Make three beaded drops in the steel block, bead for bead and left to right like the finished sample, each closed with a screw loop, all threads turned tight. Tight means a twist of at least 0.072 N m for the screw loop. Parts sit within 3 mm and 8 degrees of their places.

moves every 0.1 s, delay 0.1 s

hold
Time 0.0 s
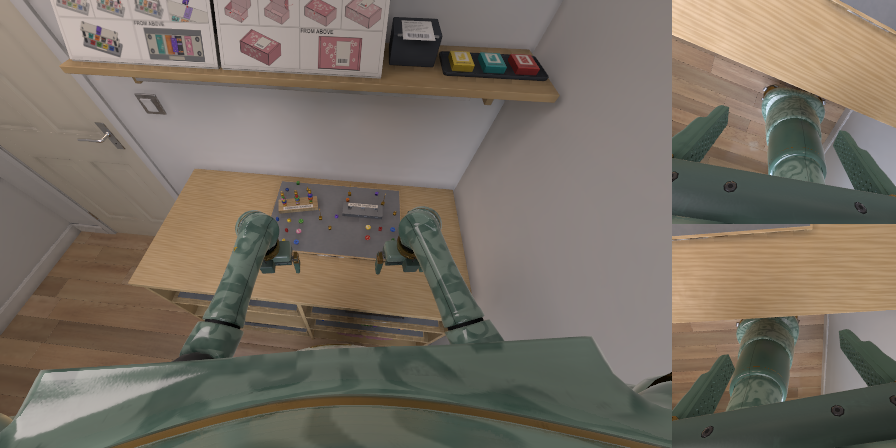C556 R542669323499600499600501505110e561613253 L458672325501600500600499505110e445612253 E497556

Le495500501
Le487500502
Le484500503
hold
hold
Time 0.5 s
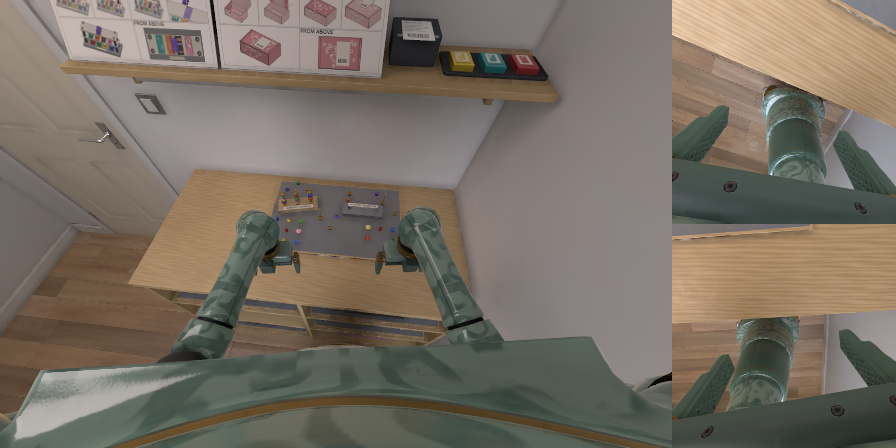C556 R542669323500600499600501505110e561613253 L458672325500600500600500505110e441612254 E497556

hold
B500500502
B501502510
B503506525
B504509540
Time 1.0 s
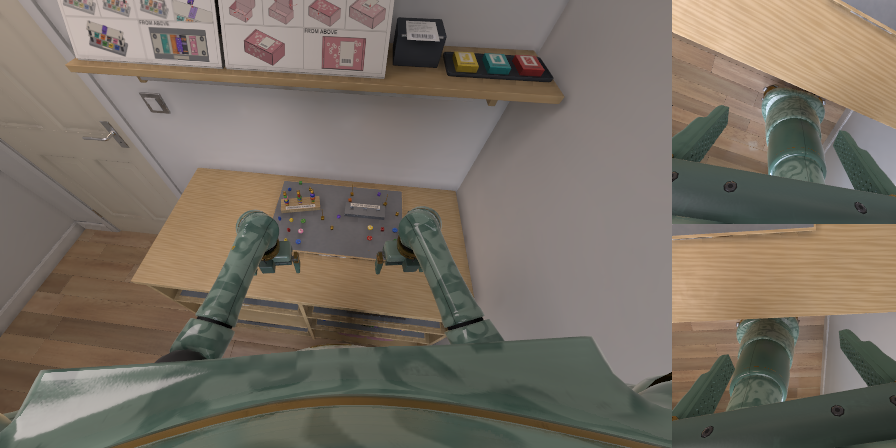C556 R542669323499600499600501505110e560613254 L458672325500600500600500505110e440612255 E497556

B505512552
B506514561
R499499499 B506515567
L500499499 B506516569
B506515567
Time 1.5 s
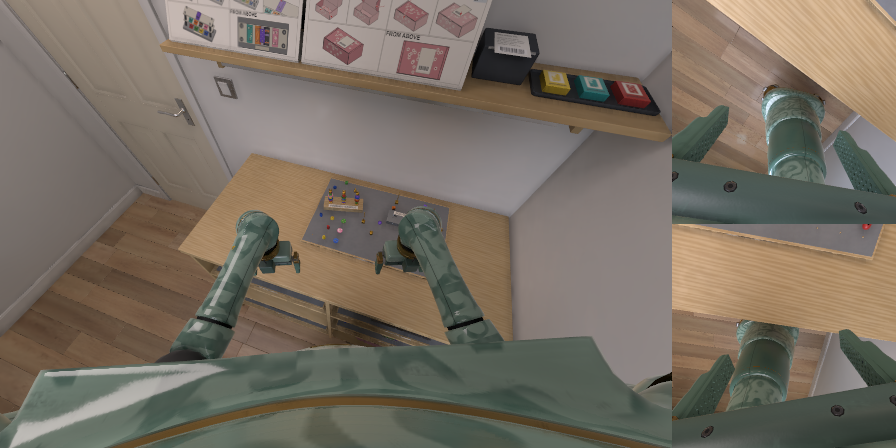C556 R542669323499600499600501505110e561613253 L458672325501600500600499505110e440612254 E497556

B506514562
B505512552
B504509540
B503506527
B502503513
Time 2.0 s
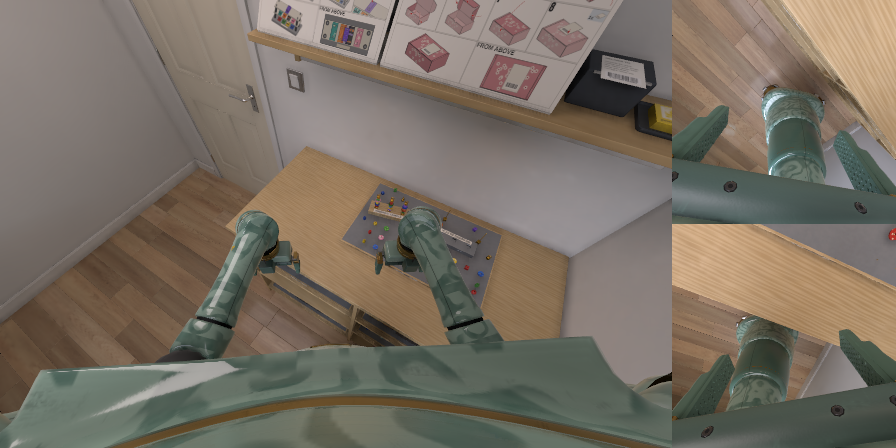C556 R542669323500600499600500505110e561613253 L459672325501600500600499505110e441612255 E497556

B502501509
B506500519
B511501535
B515502549
B517503559
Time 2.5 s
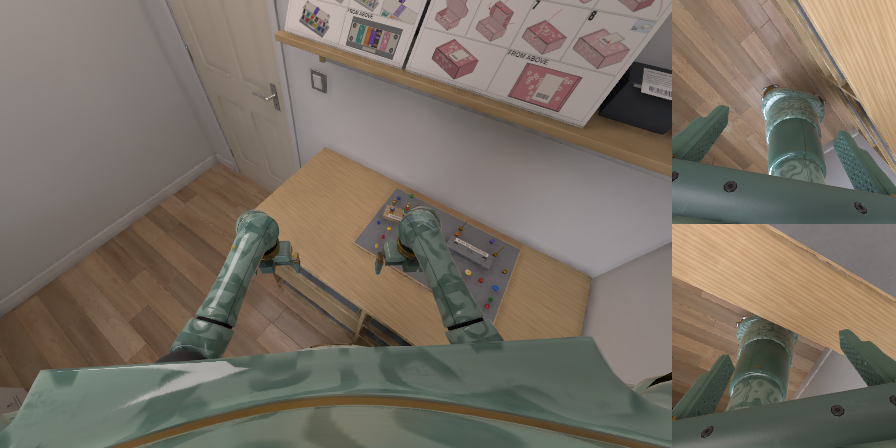C556 R542669323499600500600501505110e560614254 L458672325500600500600500505110e440612255 E497556

B519504566
B520504570
B520504569
B519503563
B516503555
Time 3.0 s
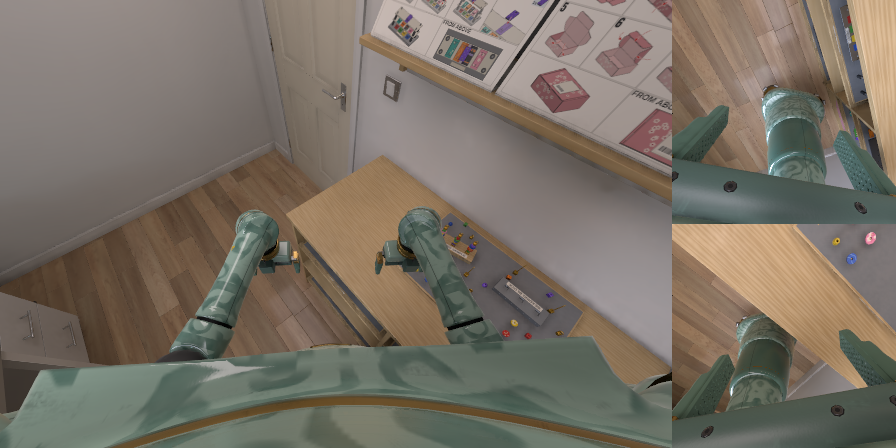C556 R542669323500600499600500505110e561613253 L458672325501600500600499505110e441612254 E497556

B513502544
B509501530
B505501515
hold
hold
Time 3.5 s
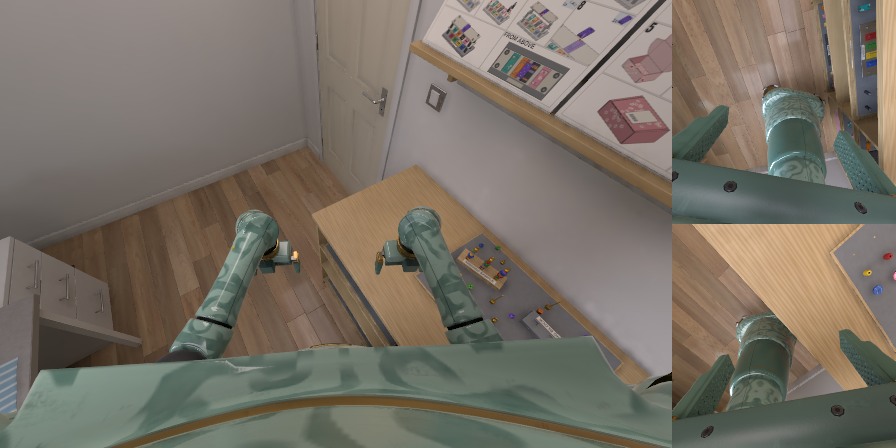C556 R542669323500600499600500505110e561613253 L458672325501600500600499505110e441612254 E497556

hold
hold
hold
E497499
E480493
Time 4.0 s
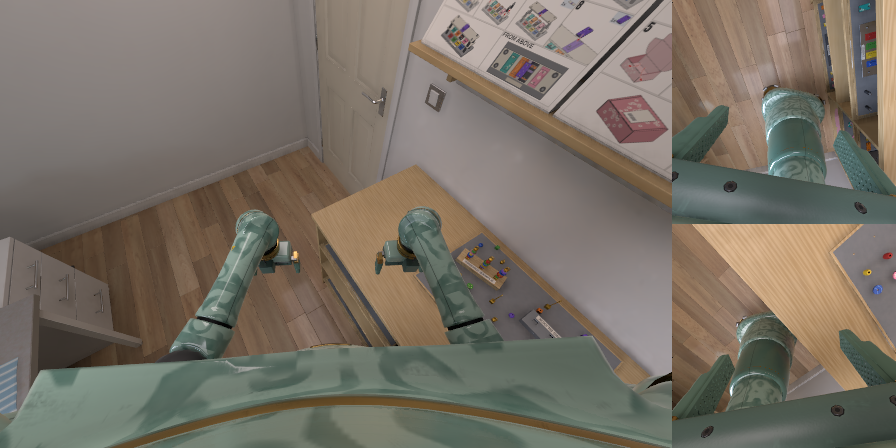C556 R542669323499600499600501506110e561614253 L458672324501600500600499506110e441612254 E496556

E453483
E420472
E390462
E367454
E355449
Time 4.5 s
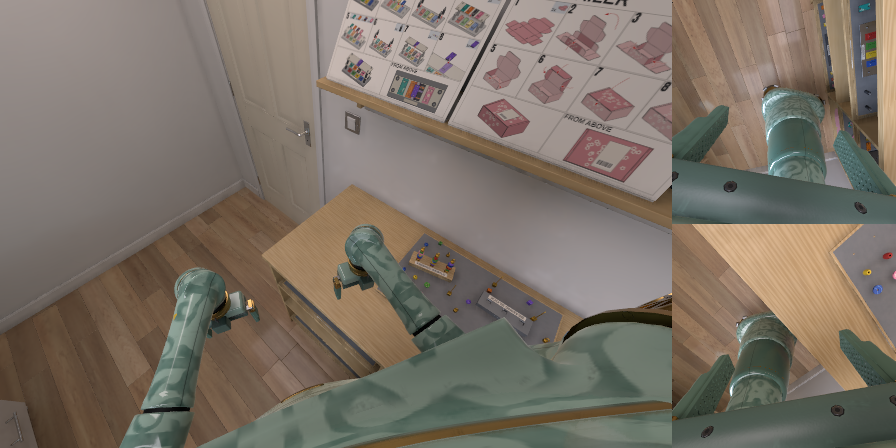C547 R499672331500600499588501548110e546616276 L423675296500600500588499547110e437615225 E471547

E354449
E364453
E385460
E415470
E450482
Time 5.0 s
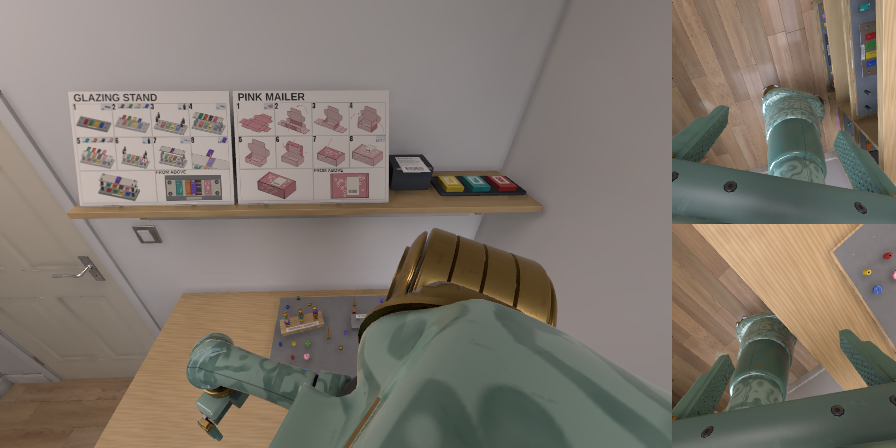C533 R435677306500600499537501593110e506621294 L398680230500600500537499593110e455619185 E431533

hold
hold
hold
hold
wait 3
R500503503500501500500
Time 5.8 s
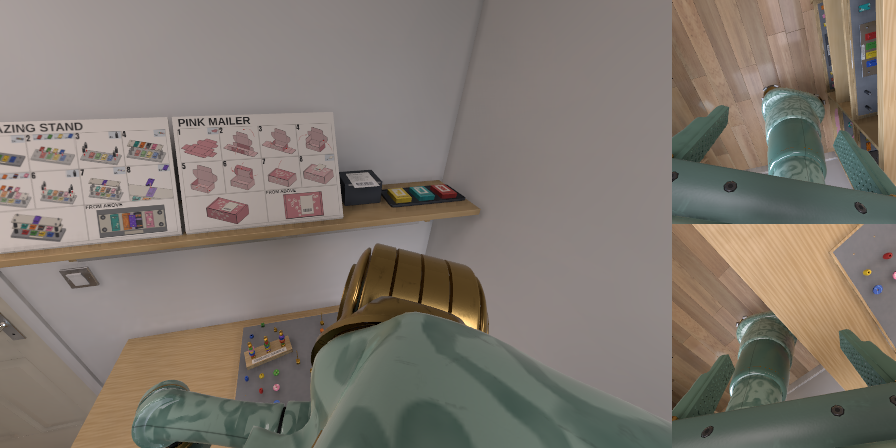C532 R429677300500600499529501596110e501622294 L399680222500600500529499596110e459620181 E426532

R500512512500505500500e499498513
R500522526499511500500e498496526
R501530543499516500500e498493537
R504533561501522501500e498489545
R509530579503527503500e500484550
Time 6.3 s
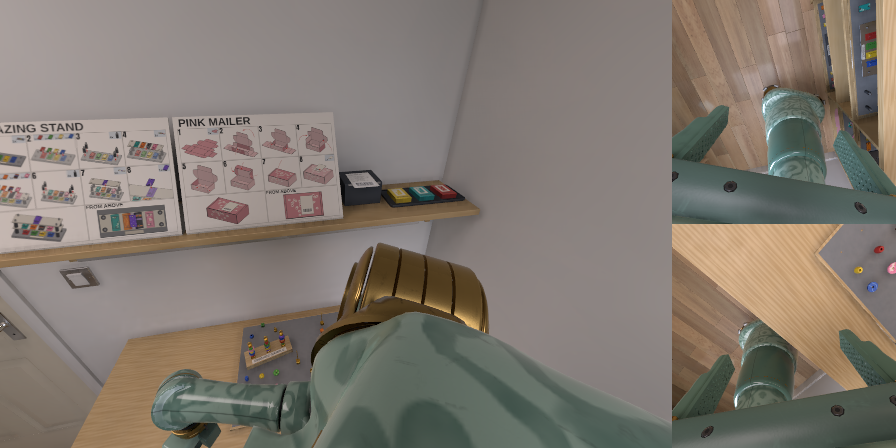C532 R430690319501600500552500586110e499619309 L399680222500600501529499596110e459620181 E426532

R515523593505530505500e502480550
R519514598506530506500e503478546
R521504593507527507500e503479539
R519497577508522507500e504482529
R513495551506515505500e503487519
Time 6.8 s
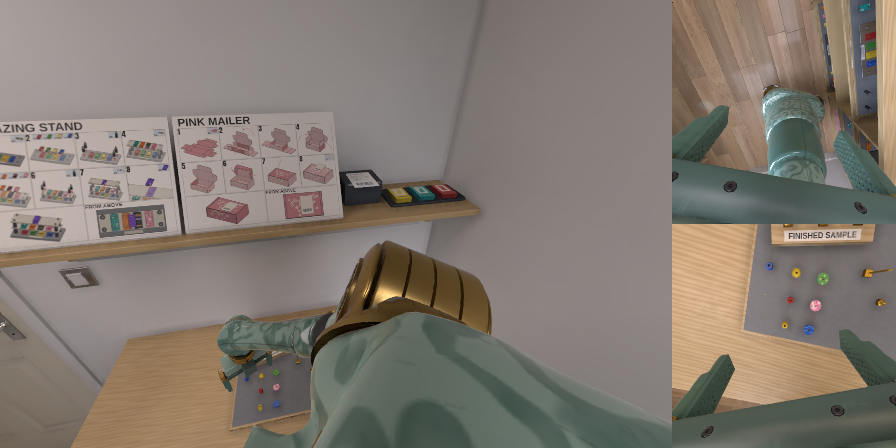C532 R440697367493599512587500549110e500608331 L399680222500600500529499596110e459620181 E426532

R506496523503507502500
R501498506
hold
hold
hold
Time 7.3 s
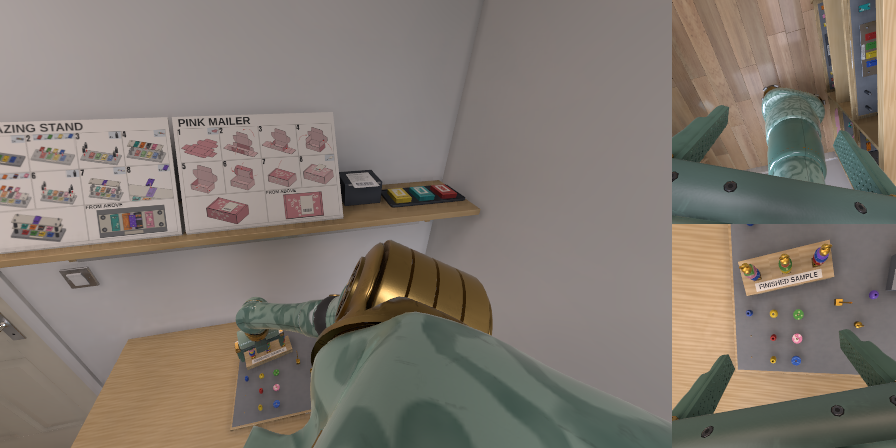C532 R441697373493599515590500543110e500606334 L399680222500600500529499596110e459620181 E426532

hold
L500501500
R500499499e504503501 L500503500e500503500
Re506505502 L500504499e500505500
R501499500 L501504499e501506500
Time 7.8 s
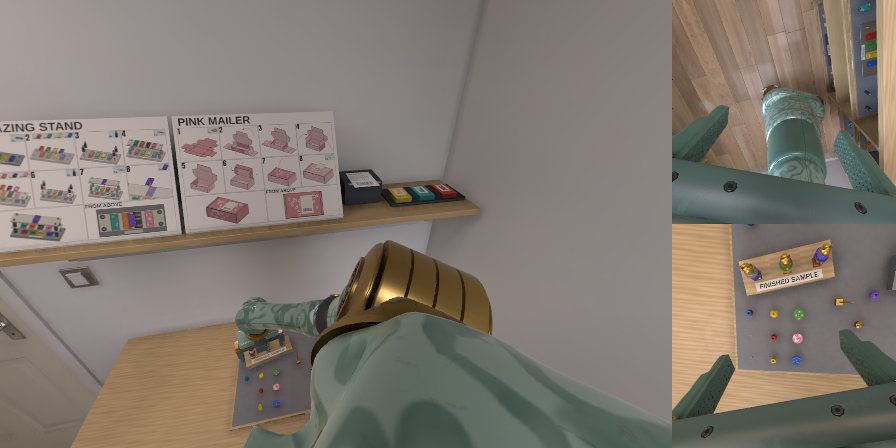C532 R442695373493598516590500544110e501606334 L399680222500600500529500596110e459620181 E426532

Re505505502 L501505500e500506500
Re505506502 L500507500e500507500
Re506507503 L500508500e500508500
R500499500e506508503 L500509500e500510500
Re507509504 L500510500e500511500
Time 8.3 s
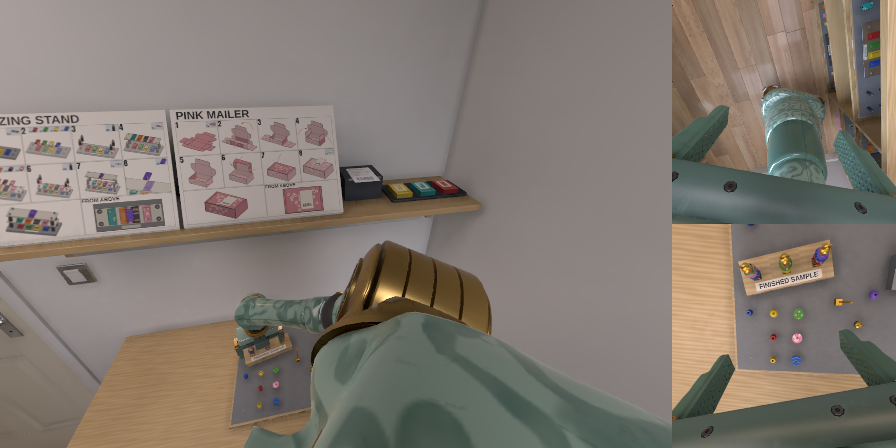C532 R442691373493598516590500543110e504606336 L399680222500600500529499596110e459620181 E426532

Re507510504 L500511500e500512500
Re507510504 L500512500e500513500
Re507511504 L500513499e500513500
R500499500e507512504 L500514499e501514500
Re507512505 L501515500e501516500
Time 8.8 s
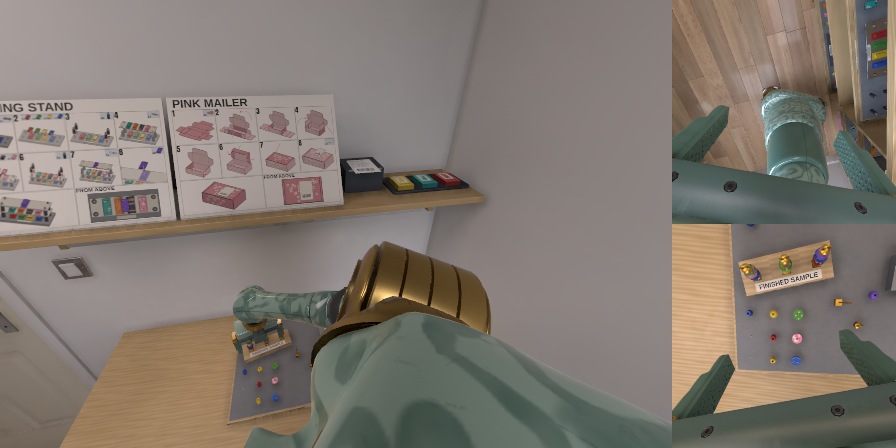C532 R442683373492599516590500543110e508603338 L399680222500600500529500596110e459619181 E426532

Re507513505 L501516500e500517500
R500499500e507513505 L500517500e500517500
Re506513506 L500517500e500518500
Re506514506 L500518500e500519500
Re506515506 L500519499e500520500
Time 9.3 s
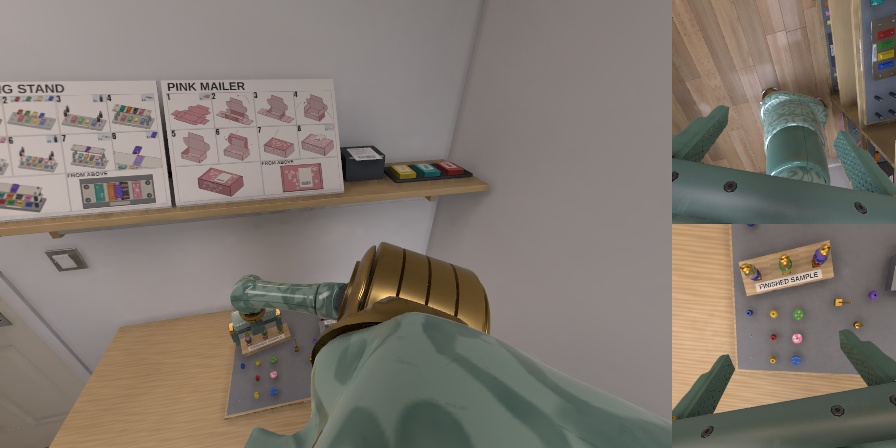C532 R442673373493599515590500543110e512601341 L399680222500600500529499596110e459619181 E426532

Re506515506 L500520499e500520500
Re505515506 L501520500e500520500
Re505514506 L501521500e500520500
Re504514506 L500521500e500520500
Re504514506 L500522500e499520500
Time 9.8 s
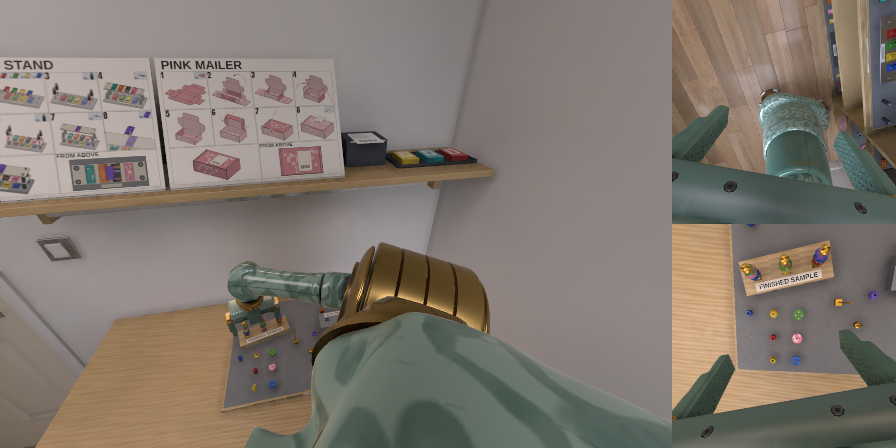C532 R442661373492599515590500543110e515597344 L399681222500600500529499596110e459619181 E426532

Re504513506 L500522500e499520499
Re503513506 L500522499e500520499
R501499499500500500500e503513506 L500521499e500520500
Re503513506 L501521500e500520500
Re502512506 L501520500e500520500
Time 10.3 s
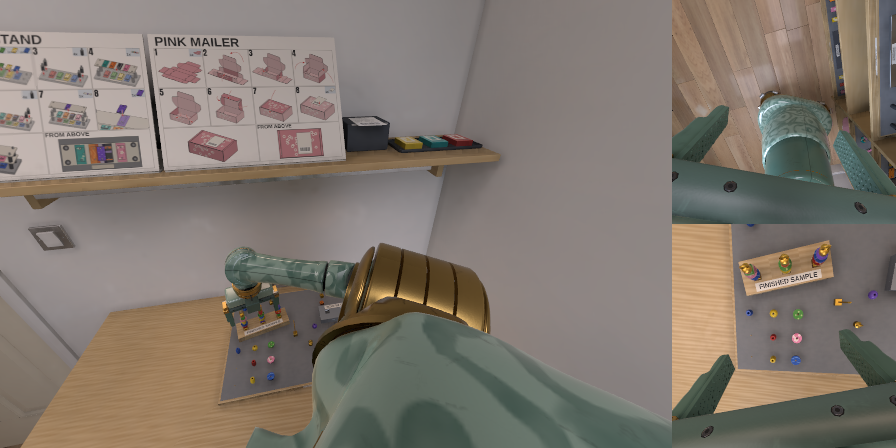C532 R443650373492598516590500543110e517594347 L400682221500600500529500596110e460619181 E426532

R500500500e501511507 L500519500e500520500
Re501511507 L500519500e500520500
Re501511507 L500519500e500520500
Re500511507 L500518500e500520500
Re500511507 L500519500e500521500
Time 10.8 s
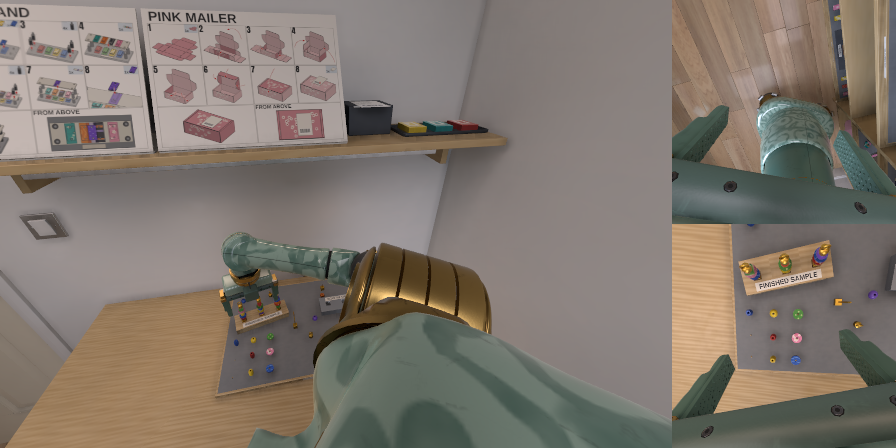C532 R444640373492598516590500543110e519590351 L401682221500600500529499596110e460621180 E426532

Re500511507 L500520499e500521500
Re500510507 L500520499e500521500
Re500509507 L500520500e500521500
Re500508508 L501520500e500521500
Re500508507 L501520500e500521500
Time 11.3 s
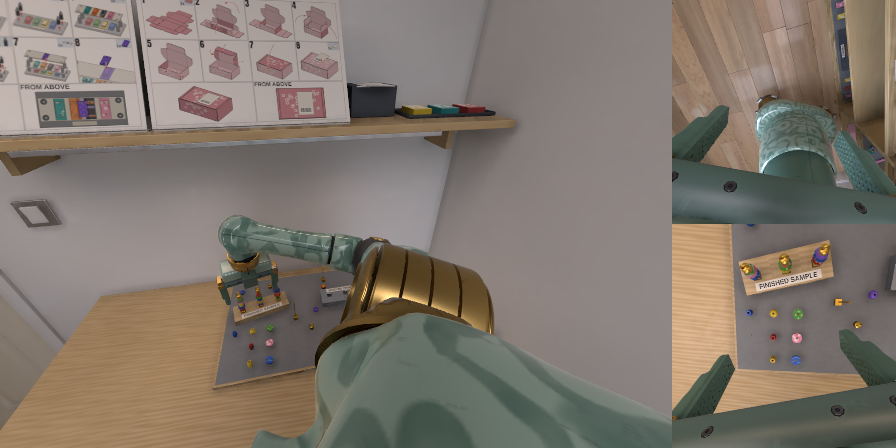C532 R445629372492598515590500543110e520584354 L402682221500600500529499596110e462621180 E426532

Re500508507 L500519500e500521500
Re500507507 L500519500e500521500
R501500499e500507507 L500520500e500521500
Re500506507 L500519500e500521500
Re499506507 L500518500e500521500
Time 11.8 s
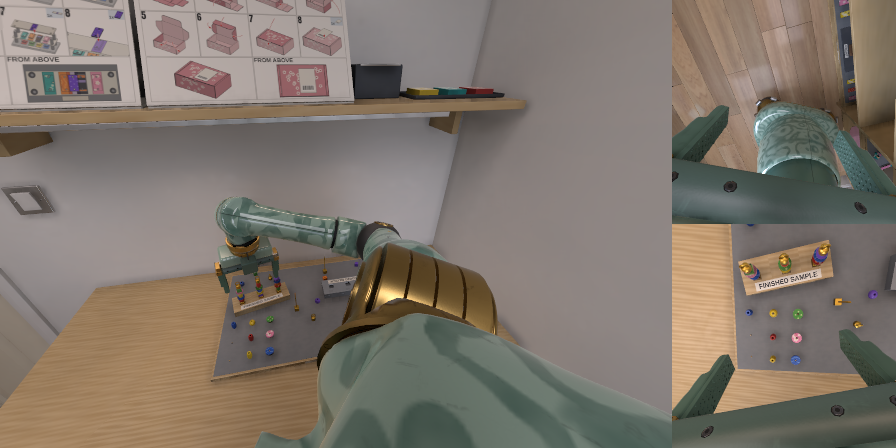C532 R447616371492598516590500543110e522576358 L404682220500600500529500596110e464620179 E426532

R500501500e499506507 L500517500e501521501
Re499505507 L500517499e501521501
R500500499500499500500e499505506 L500516499e501521501
Re499504505 L501515500e500519501
Re499503504 L501514500e500516500
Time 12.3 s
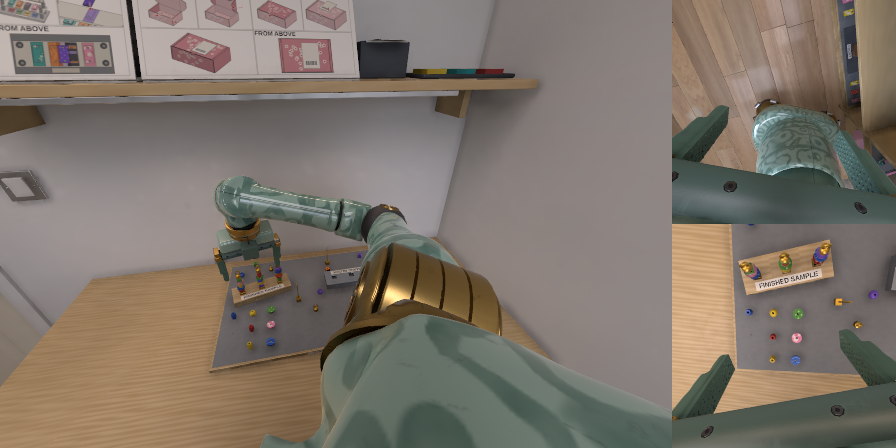C532 R449606371492598516590500544110e524568361 L407680219500600501529499596110e467621179 E426532

R501500500e499503504 L500513500e499514500
Re499503503 L500513500e499513500
Re499503503 L500511500e500512500
R500501500e499503502 L500510500e500511500
Re499502502 L501509500e500510500
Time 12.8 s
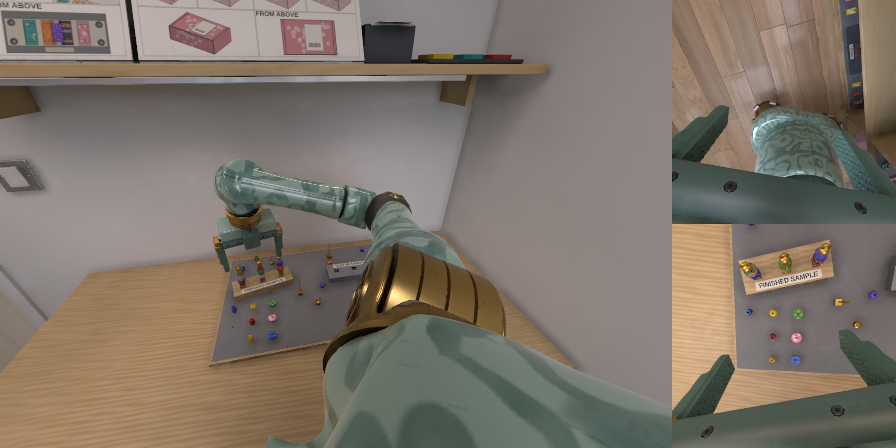C532 R451600370492598515590500544110e526563362 L408680219500600501529499596110e469622178 E426532

L500508500e500508500
L500507500e500507500
L500506500e500506500
L501504500e500505500
L500503500e500503500
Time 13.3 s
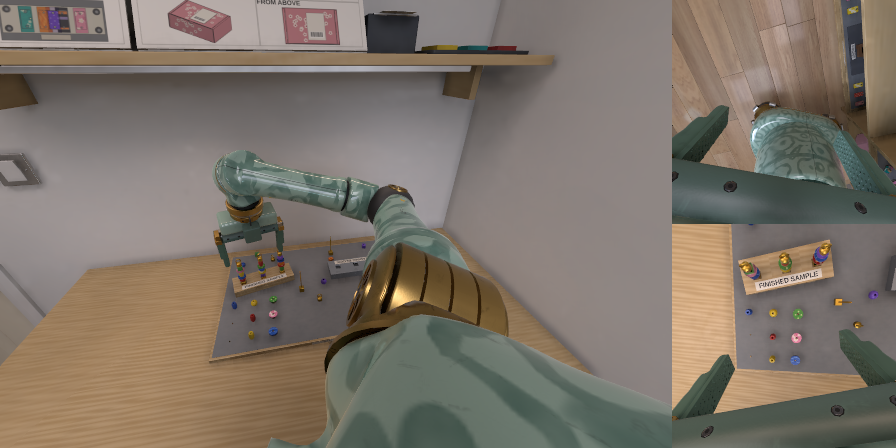C532 R452596370492598516590500544110e527560362 L410680218500600500529499596110e470622178 E426532

L500502499e500502500
hold
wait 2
L501501500
L500503500
R501499499e499501501 L500506500e499506500
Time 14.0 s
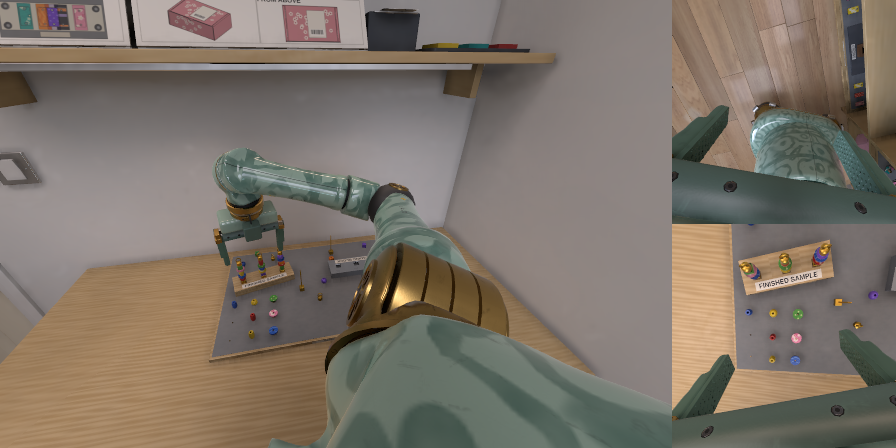C532 R452596370492598515590500544110e527560362 L410680218500600501529499596110e470622178 E426532

Re499502502 L500509500e500511500
Re499502503 L501512500e501514500
Re499502503 L501514500e500515500
Re498504503 L501516499e500517500
Re498505503 L500517499e500519501
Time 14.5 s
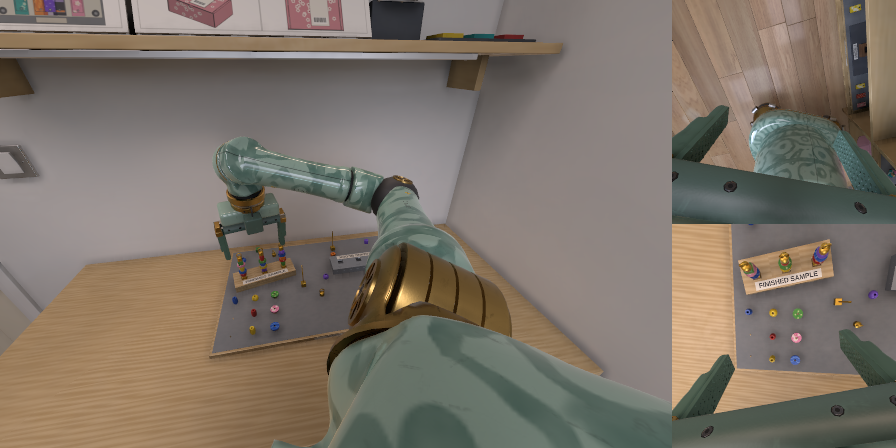C532 R455588369492598515590500544110e529554363 L412680218500600500529499596110e472623177 E426532

Re498506502 L500519500e499520501
Re497507502 L500520500e499521500
Re497509502 L500520500e499521500
Re496511502 L500520500e499521500
Re495513502 L500520500e500521500
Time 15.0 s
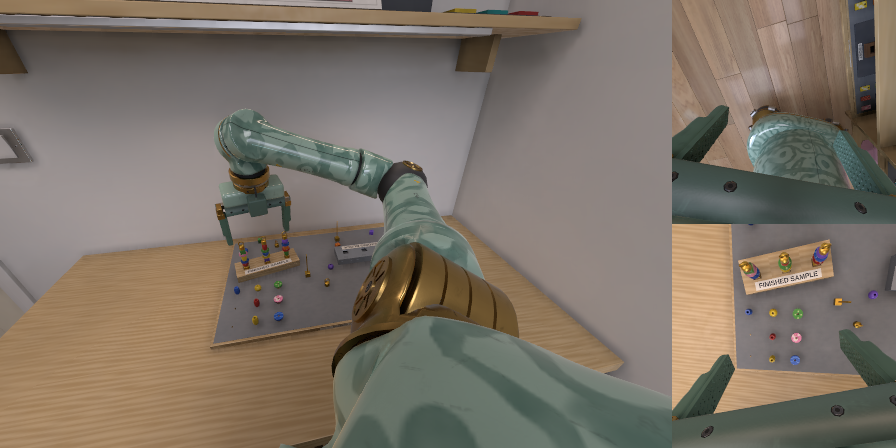C532 R458578368492598515590500544110e531549363 L416680216500600500529499596110e476624176 E426532

R501500500e494515502 L501519499e500521500
Re493516502 L501517500e500520501
Re493515502 L500515500e499518501
R500501500e494513502 L500514500e499515501
Re495510501 L500511500e499512500
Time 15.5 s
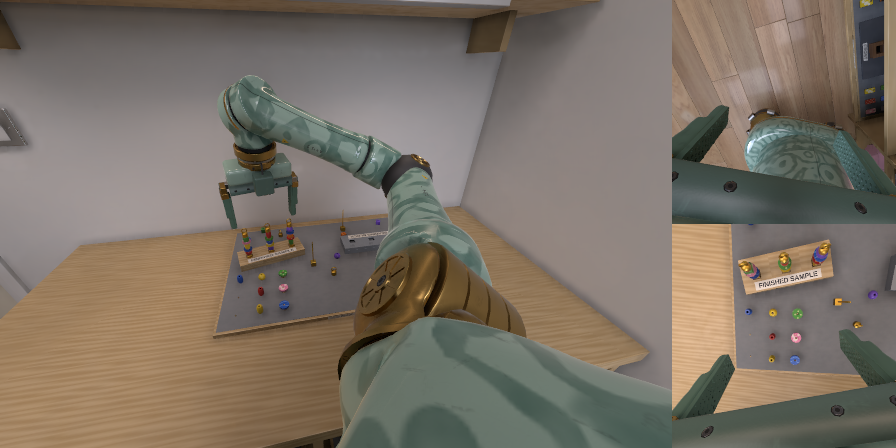C532 R463567366492598515590500544110e532545363 L421680215500600500529499596110e481623174 E426532

Re496508501 L500508500e499509500
L500505500e499506500
Le500503500
hold
L500500499
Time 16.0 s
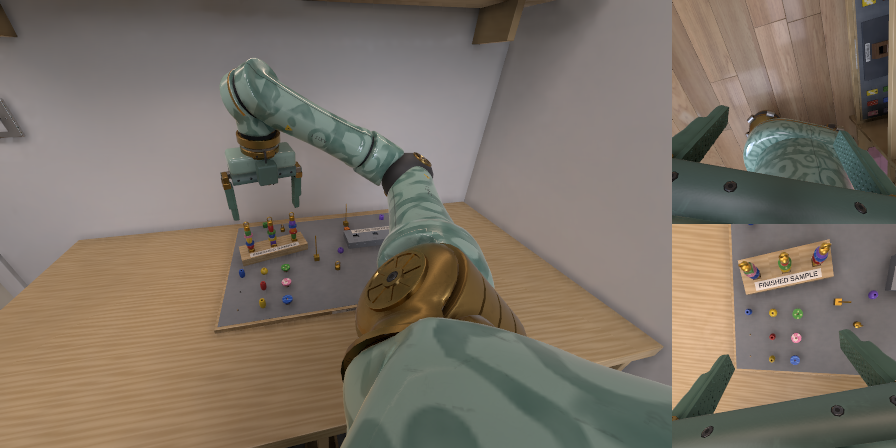C532 R465564366492599515590500544110e532545362 L422679215500600501529499596110e482623174 E426532

hold
hold
hold
L500503500
Re498504501 L501507500e500506500
Re496508501 L501509500e500510501
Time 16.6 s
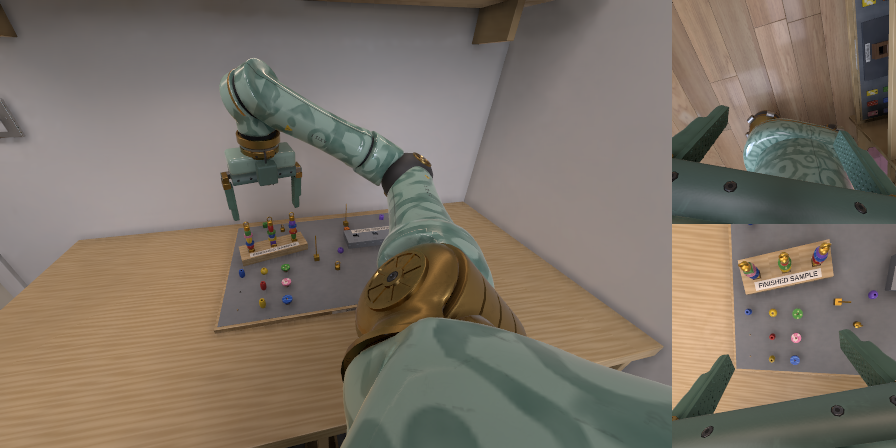C532 R465564366492599515590500544110e532545363 L422680215500600501529499596110e482624174 E426532

Re496508501 L500509500e500511501
R501500500 L499504500e500506501
hold
hold
hold
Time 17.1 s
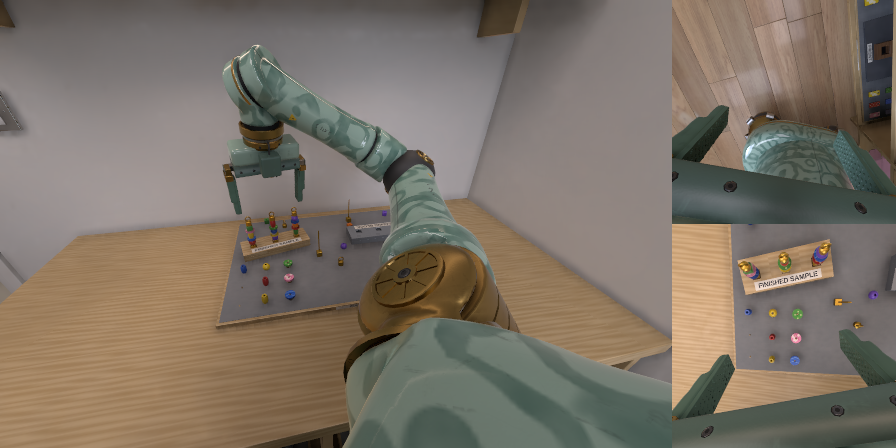C532 R466561366492599515590500544110e533544362 L423679214500600501529499596110e484623174 E426532

hold
hold
R514500508499501499460
R527500518498500498460
R536498525499499499460
R541498529498500500460
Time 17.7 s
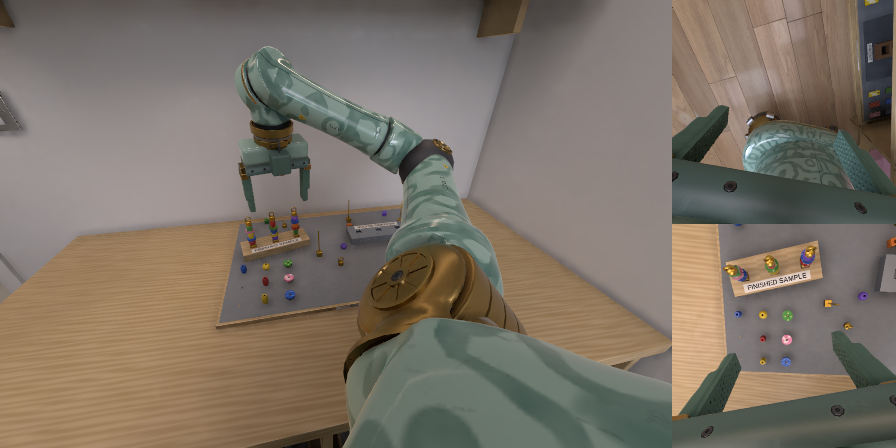C532 R476561373494599514590499544070e547533358 L423679214500600501529499596110e484623174 E426532

R543499530498500500460e536490482
R543500530498500499500e528497485
R543500529498500498500e522499487
R543499529498500498500e518501489
R543499530e514503492
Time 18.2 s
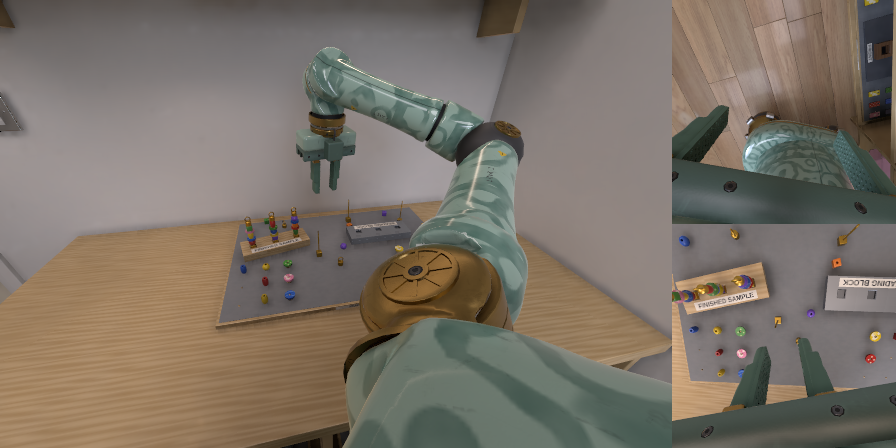C532 R500560389495599509590501543030e562530349 L424679214500600501529499596110e484623174 E426532

R543500530499500498500e510503494
R543500530498500498500e506502496
R542499530498500498500e502504499
R542499530499500498500e498504503
R542500530499500498500e495504505
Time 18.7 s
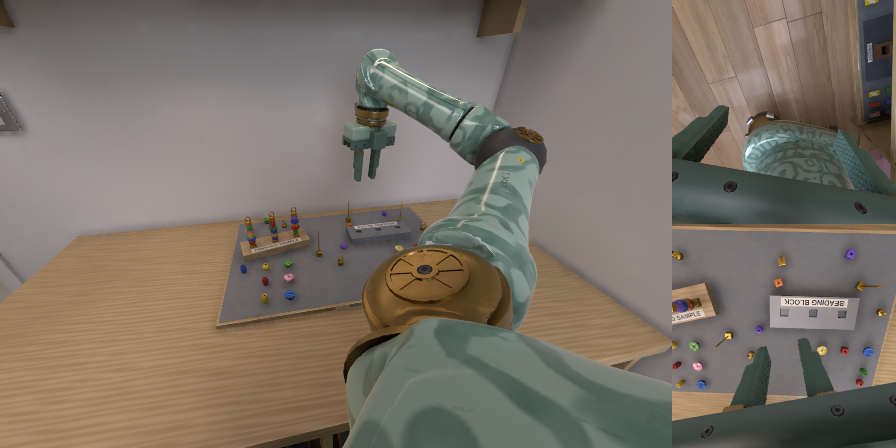C532 R524561406497600506590500543030e565532347 L424679214500600501529499596110e484623174 E426532

R542501531498499498500e490503507
R541505531
R537516527499500498500
R533527524499500498500
R524537518498500498500
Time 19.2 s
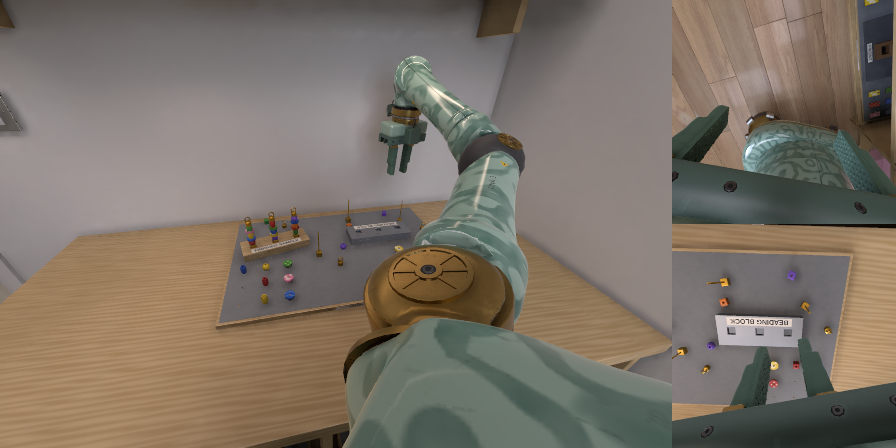C532 R546568421499600502590501543030e559537352 L423679214500600501529499596110e484623174 E426532

R514545512
R506548506
R501547502500499499500
R499540500
R499530500500500500500
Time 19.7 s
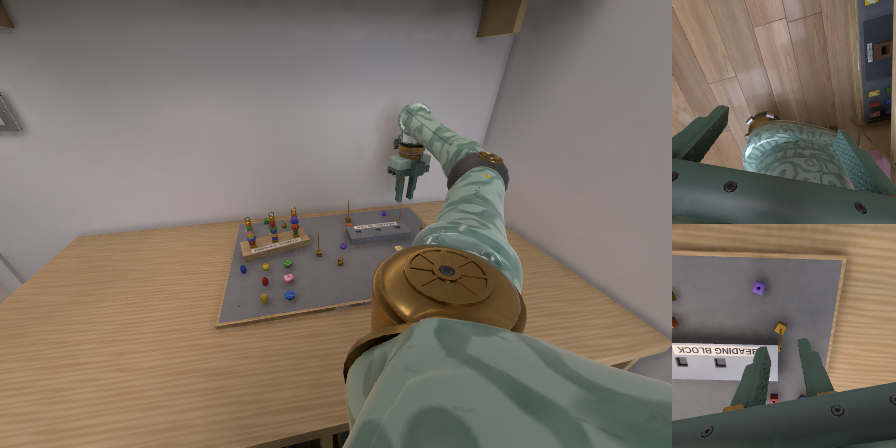C532 R551593424501600500590499544030e560544352 L423679214500600501529499596110e484623173 E426532

R500515500
hold
R500499499
hold
R500500500500501500500
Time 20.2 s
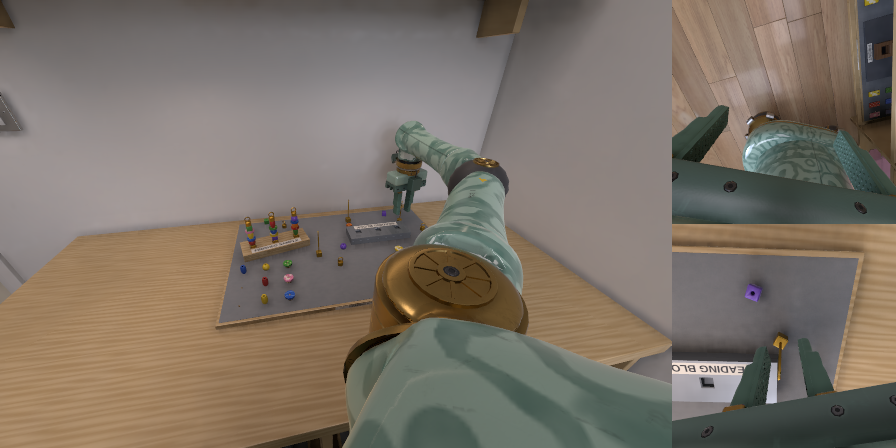C532 R551597424500600500590500544030e560545352 L423679214500600501529499596110e484623174 E426532

R500500500500507500500
R500500499500513500500
R500500499500516500500e501501499
R499500499500516500500
R499500499500516500500
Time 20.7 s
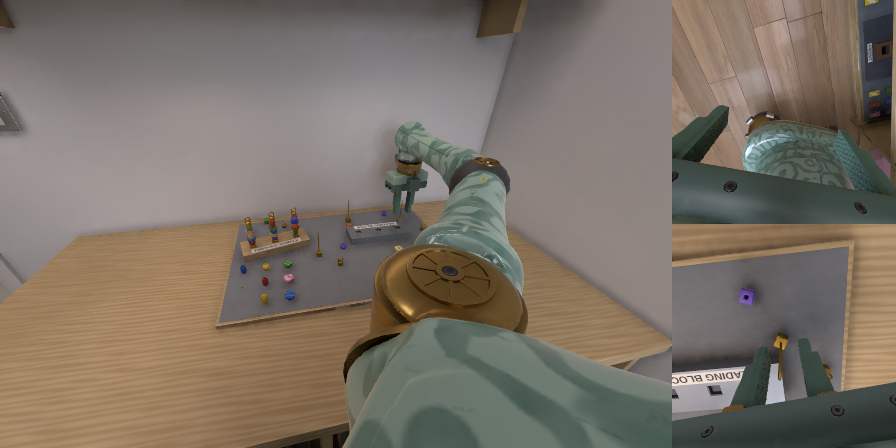C532 R550598424501600500598499522030e560545352 L423679214500600501529499596110e484623174 E426532

R499500499500516500500
R499500499500516501500
R500501499500515501500
R500501499500515500500
R499500499500516500500
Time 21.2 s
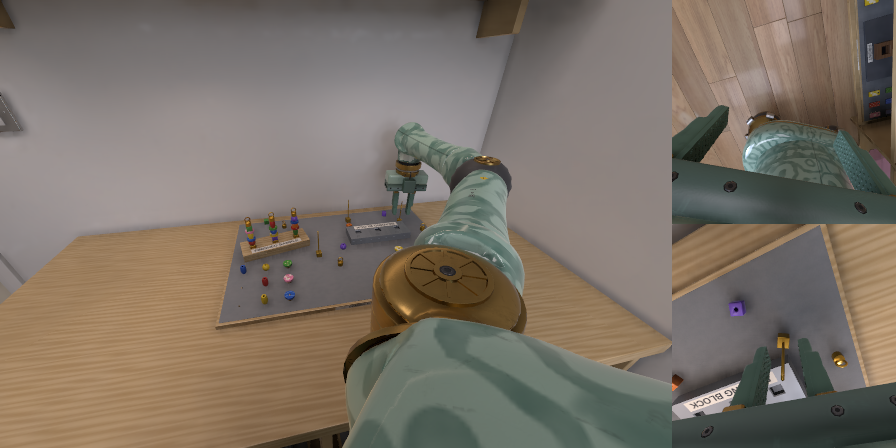C532 R550598424500600500600500492030e560543352 L423679214500600501529499596110e484623173 E426532

R499500499500516500500
R500502499500515500500
R500508500500509500500
R500514500
R500513500
